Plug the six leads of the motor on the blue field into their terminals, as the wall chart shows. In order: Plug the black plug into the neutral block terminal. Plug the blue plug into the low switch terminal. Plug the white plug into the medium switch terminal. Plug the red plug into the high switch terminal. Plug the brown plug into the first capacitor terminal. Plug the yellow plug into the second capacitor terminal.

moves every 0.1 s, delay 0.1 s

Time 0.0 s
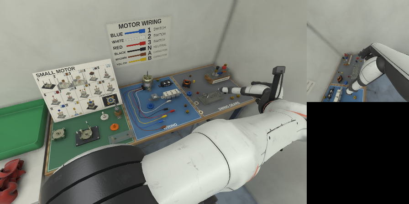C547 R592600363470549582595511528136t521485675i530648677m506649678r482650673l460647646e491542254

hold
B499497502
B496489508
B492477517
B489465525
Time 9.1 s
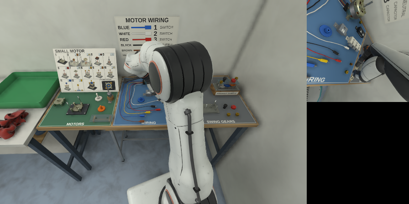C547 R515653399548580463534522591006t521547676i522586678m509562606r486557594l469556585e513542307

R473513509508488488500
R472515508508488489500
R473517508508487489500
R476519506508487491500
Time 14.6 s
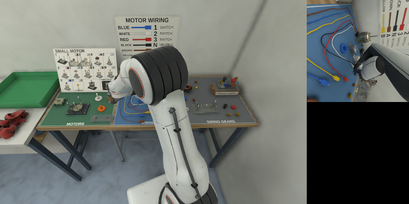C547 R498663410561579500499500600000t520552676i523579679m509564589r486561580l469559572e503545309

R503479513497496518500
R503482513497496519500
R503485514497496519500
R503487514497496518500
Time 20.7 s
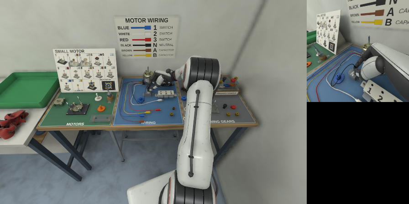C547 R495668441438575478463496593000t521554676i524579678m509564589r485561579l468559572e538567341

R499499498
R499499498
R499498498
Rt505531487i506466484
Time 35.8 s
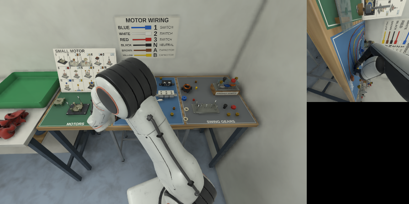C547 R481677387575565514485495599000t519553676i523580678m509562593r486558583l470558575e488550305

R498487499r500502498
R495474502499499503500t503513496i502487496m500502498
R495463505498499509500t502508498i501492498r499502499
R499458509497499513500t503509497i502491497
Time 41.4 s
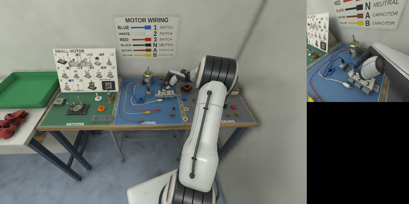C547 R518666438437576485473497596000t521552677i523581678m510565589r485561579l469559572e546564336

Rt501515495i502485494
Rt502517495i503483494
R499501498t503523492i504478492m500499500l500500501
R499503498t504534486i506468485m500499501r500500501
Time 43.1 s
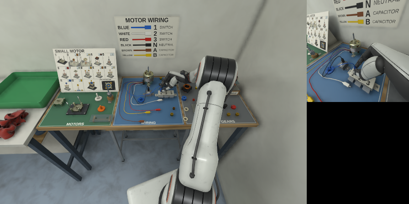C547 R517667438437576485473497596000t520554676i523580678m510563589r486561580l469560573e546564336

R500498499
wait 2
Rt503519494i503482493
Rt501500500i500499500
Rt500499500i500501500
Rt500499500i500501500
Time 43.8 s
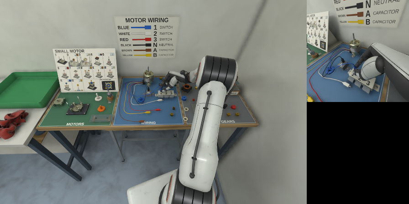C547 R517667438437576484473497596000t519551676i523581679m510563589r486561580l469560573e546564336

Rt500499499i500501499
Rt501498499i500502499
Rt500498500i499503500
Rt500498500
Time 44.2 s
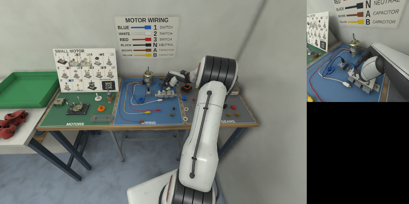C547 R517667438437576484473497596002t520550676i523583678m510563589r486561580l469560573e546564336

Rt501499500i500501500m500498504r500499502l500499502
R500498499t501499500m500496506r500497508l501497507
R503493499t501499501m499499510r500498505l501498504
R508486500m499500506r500496506l501498507
R513478501501499496500i499500500m500500504r500497505l501499506
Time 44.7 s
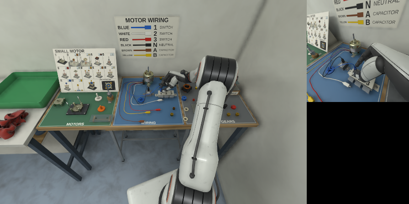C547 R518666438437576484473497596003t520548676i523585678m509560596r486559586l469557578e547564336

R515470501502499490500t501500500m500500503
R512468499502498486500m500500503r500500503
R507472496502496483500m500500503r500501502l501500501
R503478495501496481500m500500503r500501502
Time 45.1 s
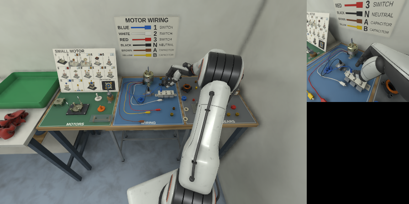C547 R524655439447583485471498596004t521548677i522585678m509561601r486556591l470556584e545558330

R499483494500497481500m500501503r500501502
R496487492500497481500
R494491491500497481500
R493494490501497481500
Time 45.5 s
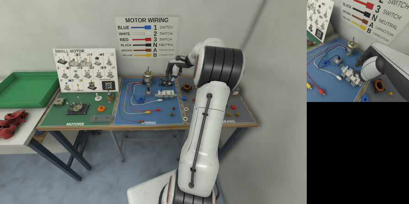C547 R526648436476596484467507594004t521548677i522585678m509561605r486557594l470556584e537549321

R491497489502498481500
R489499488503499481500
R488501488504499481500
R488503487505499481500
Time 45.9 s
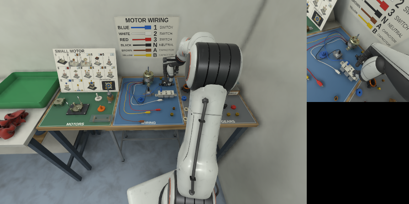C547 R524648432500599486468513594004t521548677i522585678m509561605r486557594l470556584e531545315

R488505486507499482500
R488506487508499484500
R489508488508499486500
R490508490508498488500
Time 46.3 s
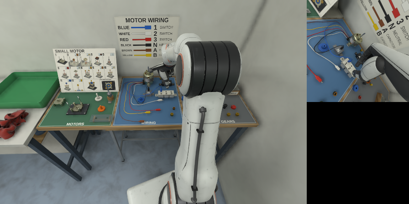C547 R521650428525597496470512595004t521548677i522585678m509561605r486557594l470556584e525540307

R492508490507498489500
R493507491506498490500
R493507492506498492500
R494507493506498493500
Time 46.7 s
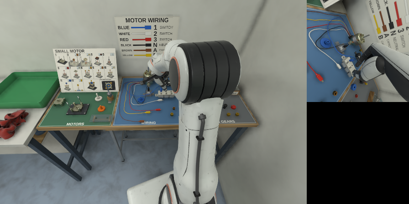C547 R518653424541591507469506595004t521548677i522585678m509561605r486557594l470556584e522539302

R495508493506498492500
R495509493506498492500
R493509493507498492500
R493512492507498490500
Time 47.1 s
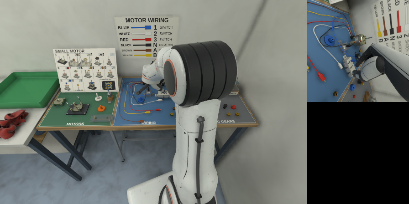C547 R516656422550585516467502594004t521548677i522585678m509561605r486557594l470556584e520538301

R492516491508497489500
R492519492508496488500
R493521493508497488500
R495520495506498490500
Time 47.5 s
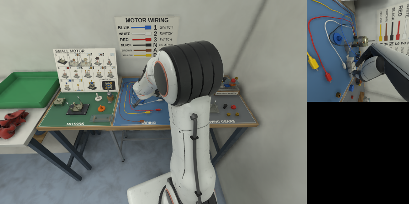C547 R513663419562574528463497593004t521548677i522585678m509561605r486557594l470556584e515540304

R498517497503498494500
R500511498
R501505499500500499500
R501500499
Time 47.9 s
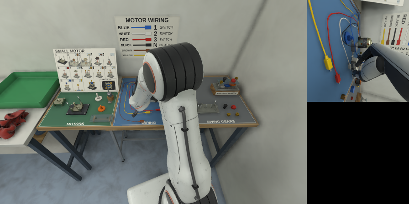C547 R512670418568566533460495591004t521548677i522585678m509561605r486557594l470556584e510544310

hold
hold
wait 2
R502499500
R503500500
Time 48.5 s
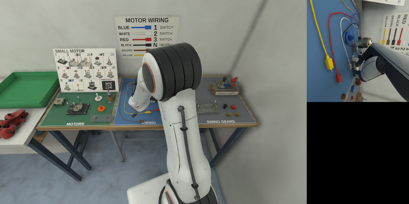C547 R512670418568565533460495592004t521548677i522585678m509561605r486557594l470556584e510544311

hold
hold
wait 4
R501504500
R501509500
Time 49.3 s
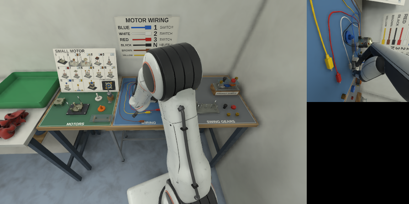C547 R512670418568565533460495592004t521548677i522585678m509561605r486557594l470556584e510544311

R501510500499500500500
R500507500
R501505499
R501503499i500503501
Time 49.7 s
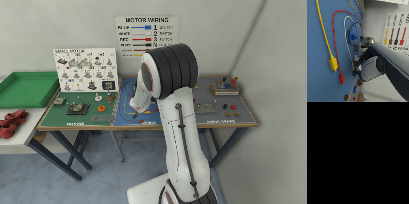C547 R512674419568566532460496592003t521548677i522583677m509561605r486557594l470556584e509546313

R501501499
R501502497
R502502495i499504501
R502502494i499503501
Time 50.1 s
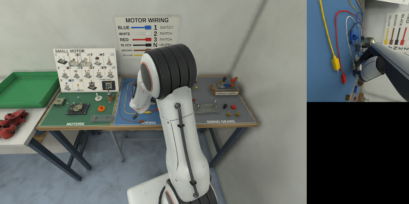C547 R512675418568565532460496592004t521548677i522584678m509561605r486557594l470556584e509546314

R502502494
R502501494
R502499496i500498500
R501496498500501500500i501496499
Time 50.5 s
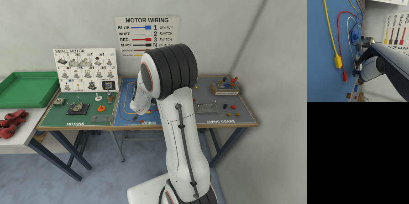C547 R513675416568565533460496592006t521548677i521589679m509562605r486557594l470556584e509545313

R500492500500506500500
R498489503500511500500i500497499
R497492504499514500500i500499500
R496495503499513500500
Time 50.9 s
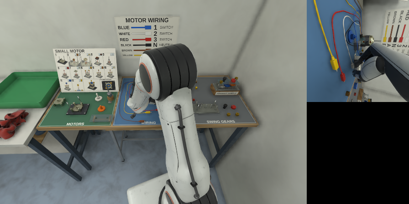C547 R512671417571566525470496595004t521548677i522585678m509561605r486557594l470556584e507546313

R498497502500508500500
hold
R501499499
hold
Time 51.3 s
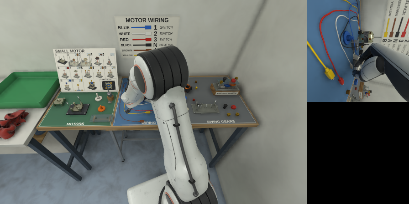C547 R512671417573566517480496598004t521548677i522585678m509561605r486557594l470556584e505547315

hold
hold
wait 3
R498504502500499500500
R497508504500498500500
